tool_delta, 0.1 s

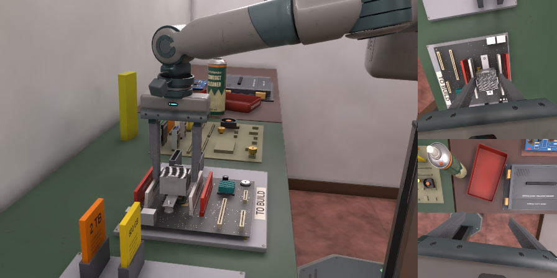R 247 140 1632, 0 100 0, 27 0 96, 128. L -57 336 752, 0 100 0, -99 0 14, 68. Base. Camera 411, 1 33 95, 100 -3 0

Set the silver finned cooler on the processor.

R500500500500500500500 L499499501500500500505 B500500500
